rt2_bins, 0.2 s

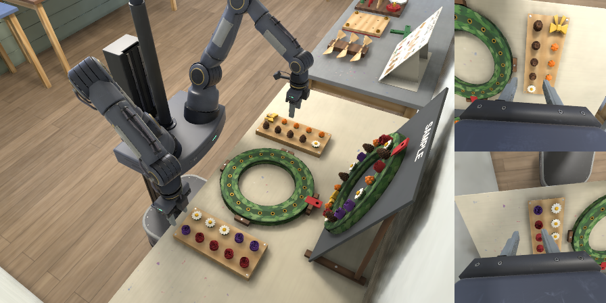R 344 -379 195, 0 0 -100, 0 100 0, 47. L 453 259 197, -1 0 -100, 0 100 0, 53. Base. Camera 825 -770 1105, -39 56 -73, 85 53 -5

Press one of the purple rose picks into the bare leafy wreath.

0 122 140 98 128 128 128 147 148 133 98 128 126 128 151 128 128 128
